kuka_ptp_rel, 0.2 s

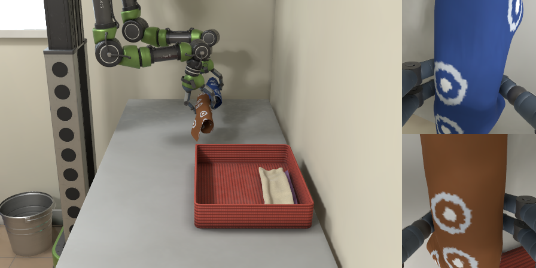R joints -12 -3 98 3 -113 9, 451 -144 939, 36 2 -93, 93 6 36, 51, tips 0 -34 145, 12 35 147, -12 34 146. L joints -12 4 89 5 -112 16, 489 138 931, 34 2 -94, -94 -5 -34, 53, tips 0 34 145, 12 -36 147, -12 -36 147. Torso joints 815. Base. Camera 454 -2061 1587, -1 93 -37, 100 1 0

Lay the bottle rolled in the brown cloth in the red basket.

R: PTP_REL {A1 0.68, A2 1.99, A3 -1.06, A4 0.03, A5 0.05, A6 0.42}
R: GRIP(36.4)
L: PTP_REL {A1 0.57, A2 1.53, A3 -0.45, A4 -0.68, A5 -0.09, A6 -1.39}
L: GRIP(38.0)
